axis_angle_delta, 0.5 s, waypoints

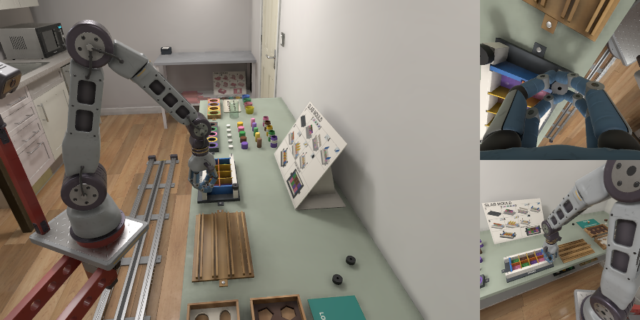R 569 -279 61, 0 -1 -100, -80 60 -1, 0, tips 19 -11 146, 18 0 142, -18 11 146, -18 1 143. Base. Camera -228 -739 708, 80 32 -50, 36 -93 -1

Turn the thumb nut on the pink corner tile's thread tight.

position: 0.0 0.1 0.2; rotation: 0.00 0.00 1.00 49.6; gripper: 3.3; thumb: 0.0 -1.2 0.0; index: 0.0 2.5 0.5; middle: 0.0 1.2 0.1; ring: 0.0 -2.4 0.4
